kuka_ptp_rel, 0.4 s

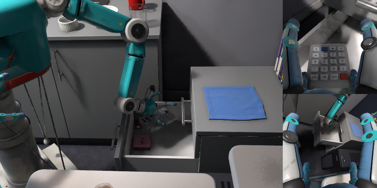R joints 54 39 -23 110 114 -79 56, 392 -61 588, -31 85 -43, 95 28 -13, 126, tips 0 -73 123, 72 0 123, 0 72 123, -72 0 123. L joints 40 59 -99 91 19 -90 -60, 295 571 155, 12 85 -52, 75 27 61, 126, tips 0 73 123, 73 0 123, 0 -82 118, -76 0 121. Torso joints 260. Camera 1103 -178 1056, -63 50 -60, 65 76 -6

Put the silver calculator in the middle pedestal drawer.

L: PTP_REL {A1 -1.79, A2 -9.44, A3 0.39, A4 -24.37, A5 -0.24, A6 14.90, A7 -4.56}
